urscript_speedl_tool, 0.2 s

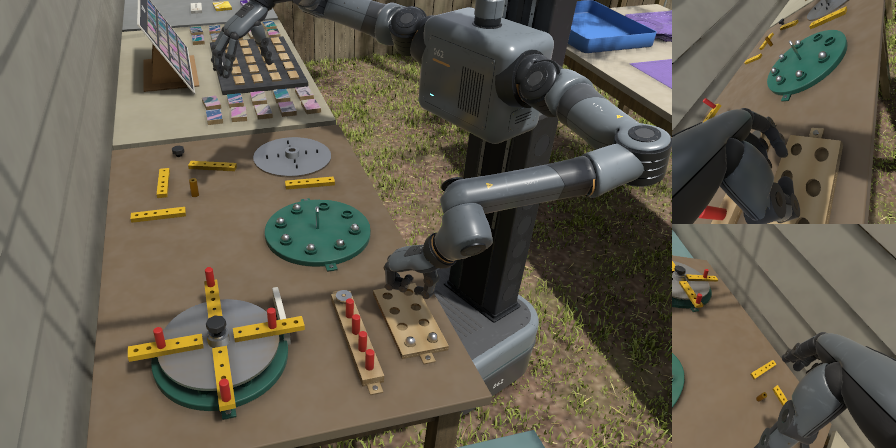R -206 532 1365, 0 100 0, -81 0 -59, 96, tips 17 -13 122, 29 106 123, 6 107 125, -18 107 121. L 141 815 908, 0 100 0, 87 0 -49, 13, tips 17 -26 107, 26 -66 109, 6 -44 74, -13 -41 67. Base. Camera 871, 0 58 81, 100 0 0

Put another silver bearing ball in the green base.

speedl(in_tool([0.000, 0.000, 0.000, 0.00, 0.00, 0.00]), a=5) # right
rq_move(0) # right
set_thumb([0.000, 0.000, 0.000]) # right
set_index([0.000, 0.000, 0.000]) # right
set_middle([0.000, 0.000, 0.000]) # right
set_ring([0.000, 0.000, 0.000]) # right
speedl(in_tool([-0.136, 0.173, 0.003, 0.01, 0.00, 0.00]), a=5) # left
rq_move(221) # left
set_thumb([0.000, 0.000, 0.000]) # left
set_index([0.000, 0.000, 0.000]) # left
set_middle([0.000, 0.000, 0.000]) # left
set_ring([0.000, 0.000, 0.000]) # left
set_base([0.000, 0.000, 0.00])
